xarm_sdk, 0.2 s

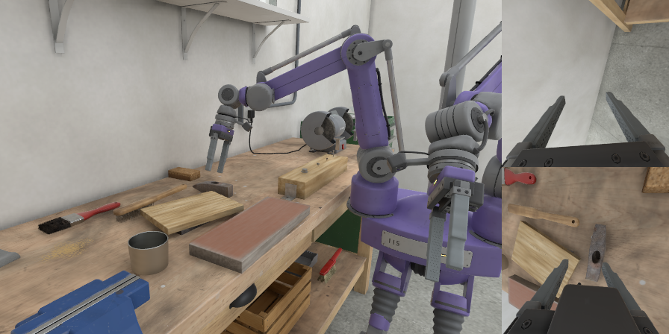R 227 -615 93, 34 -2 -94, -93 -13 -34, 66. L 558 62 135, 68 8 -73, -69 -27 -67, 80. Camera 1052 70 389, -81 -53 -26, -55 83 1
right.set_servo_cartesian([227.3, -614.6, 92.6, -160.3, -3.8, -83.5])
right.set_gripper_position(697)
left.set_servo_cartesian([558.1, 62.3, 134.9, -137.4, -7.1, -75.5])
left.set_gripper_position(846)

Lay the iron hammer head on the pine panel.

right.set_servo_cartesian([222.8, -615.0, 75.3, -160.3, -3.8, -84.0])
left.set_servo_cartesian([558.1, 62.1, 134.9, -137.4, -7.1, -75.5])
